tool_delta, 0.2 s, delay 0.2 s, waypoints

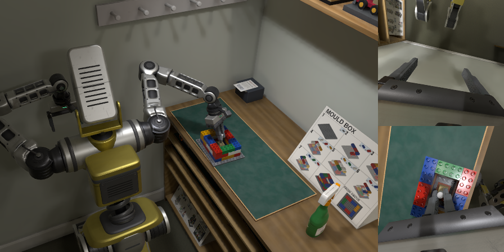R 180 1127 1332, 28 94 -20, -59 0 -81, 13. L -487 1041 1285, 0 100 0, -89 0 -46, 110. Base. Camera 1216, 2 63 78, 100 -3 0

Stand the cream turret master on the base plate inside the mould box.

R499500503500500499496 L500500500 B500500500
